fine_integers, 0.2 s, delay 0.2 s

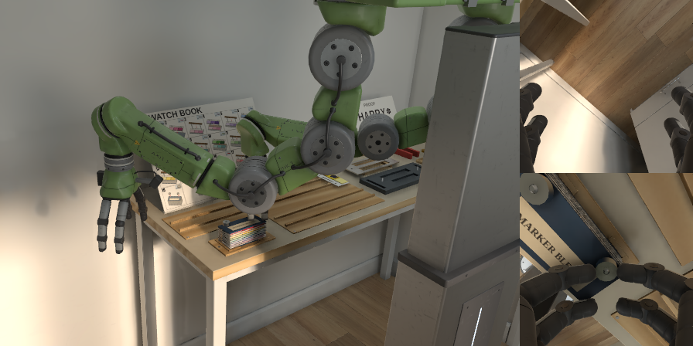R 423 118 52, -4 -6 -100, 83 -56 0, 17, tips 18 -16 131, 18 17 131, -18 17 131, -18 -17 131. L 382 509 143, 0 0 -100, -72 69 0, 126, tips 18 72 147, 18 -72 147, -18 -71 147, -18 71 147. Base. Camera -591 863 711, 74 -55 -39, -58 -82 4
42267,11800,5233,27406,14628,-1011,1722,1834,-1610,13097,1842,1712,13082,-1842,1656,13081,-1842,-1661,13070,38162,50933,14349,12359,-28865,65,12610,1840,7172,14663,1842,-7182,14680,-1842,-7113,14672,-1842,7126,14693,0,0,0

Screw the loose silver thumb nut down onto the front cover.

42491,11632,5180,26289,16464,-1000,1699,1858,-1633,13115,1842,1671,12998,-1842,816,13085,-1842,-779,13106,38157,50952,14343,12358,-28863,51,12610,1840,7166,14666,1842,-7174,14687,-1842,-7076,14682,-1842,7120,14699,-1,-3,-1
